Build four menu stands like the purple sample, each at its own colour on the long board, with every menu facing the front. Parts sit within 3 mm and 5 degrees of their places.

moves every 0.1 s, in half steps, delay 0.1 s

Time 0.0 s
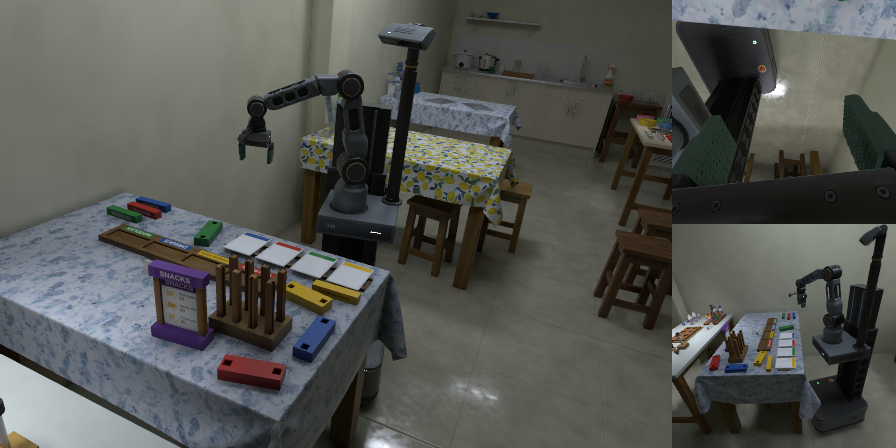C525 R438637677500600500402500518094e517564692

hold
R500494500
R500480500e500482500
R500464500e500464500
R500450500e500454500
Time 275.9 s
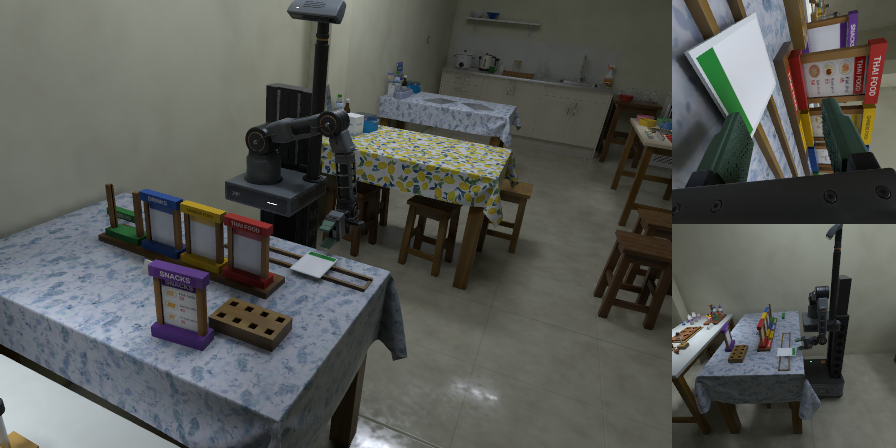C525 R506688628457521412488402482061e506596682

R500504500
R500500500502500499500
hold
R499498498500500500500
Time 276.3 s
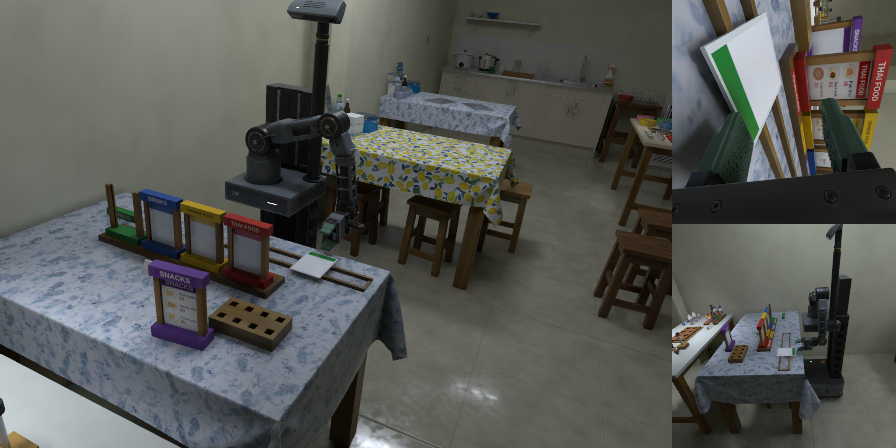C525 R506690628457522412490403480061e507598681

R499500498
R502510499
R503522498
R504526495
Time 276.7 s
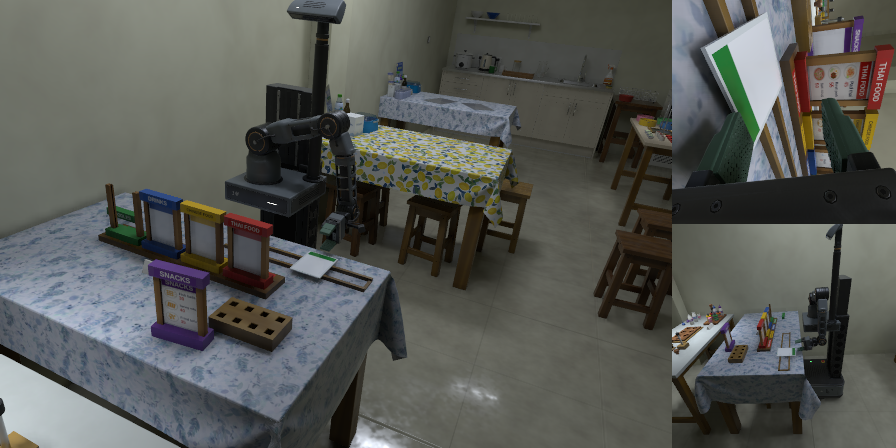C525 R506691628457522412490403480061e507600681

R500526490
R498518487
R494512482
R492506479
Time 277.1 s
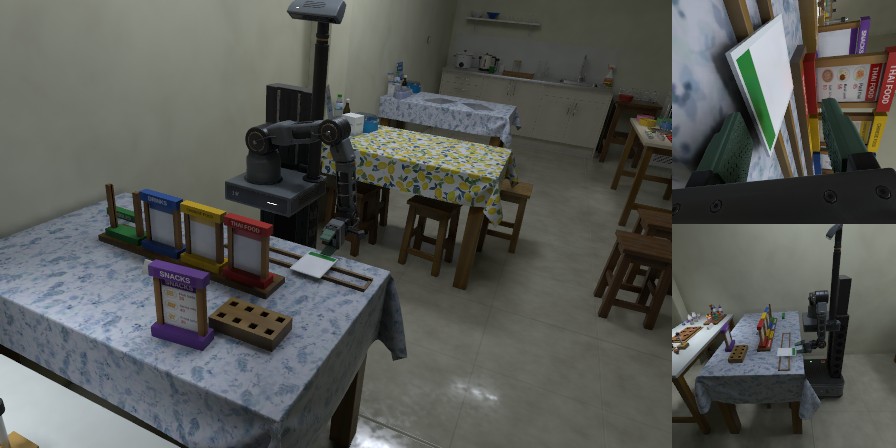C525 R506696626457522412490403480061e507604679

R489502478
R489500478
R489500481500498500460
R492500486500498500460
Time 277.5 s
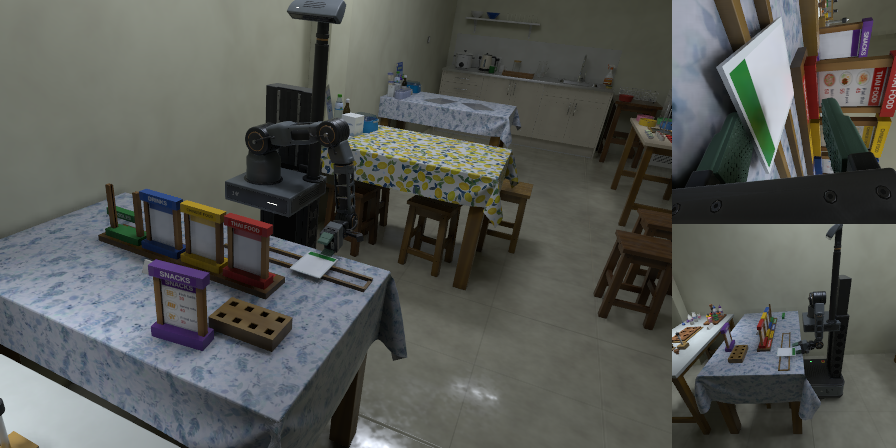C525 R504696621457522412490403480061e506604675

R496500495500500500460
hold
R500500500500500500460
R500498500500500500460
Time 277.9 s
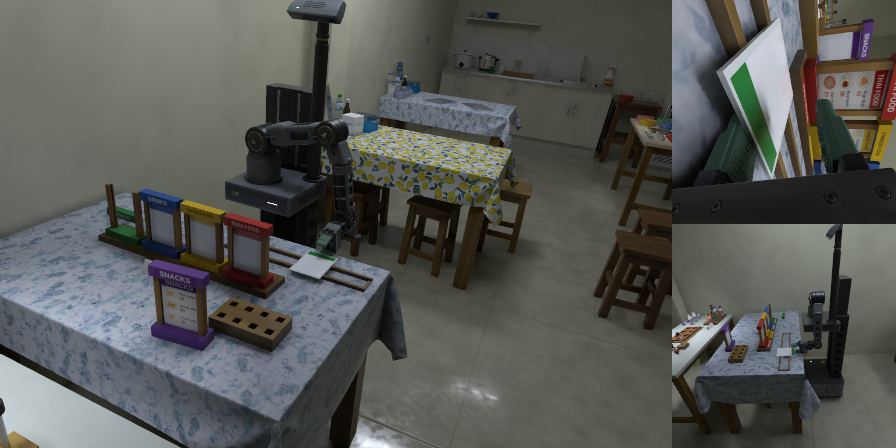C525 R503696620458522412491403480043e505604675

R500498500500500500461
hold
hold
hold
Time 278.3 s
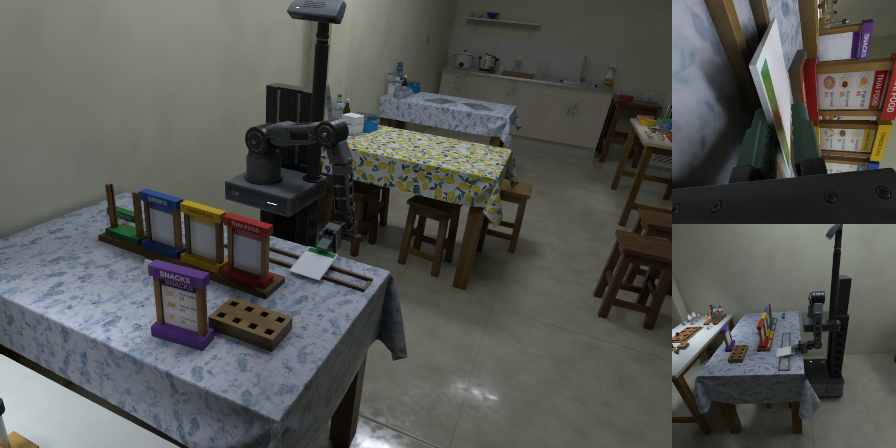C525 R503696620458522412491403480007e505604675

hold
R500484500
R500466500
R497440500505500496500
